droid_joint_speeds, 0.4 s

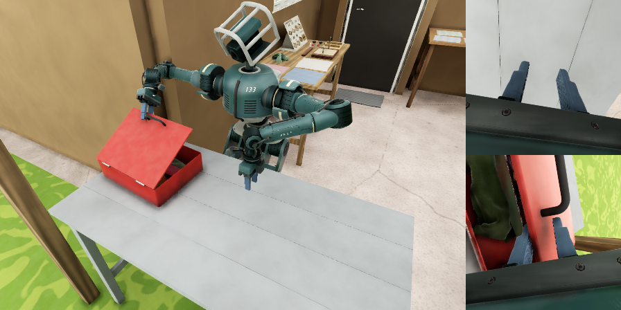R joints 105 96 -85 132 91 -58 -58, 424 -310 233, 67 32 -67, 71 0 70, 27. L joints 119 52 -121 109 105 -78 -39, 437 247 116, -1 -1 -100, -100 -1 1, 40. Torso joints 358. Base. Camera 1109 620 833, -66 -45 -60, -54 84 -2

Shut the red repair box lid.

[0.00, 0.03, 0.01, 0.03, 0.01, 0.00, -0.02, 0.75, -0.01, 0.00, 0.00, -0.01, 0.00, 0.00, 0.00, 0.63, 0.001, 0.000, 0.000, 0.000]
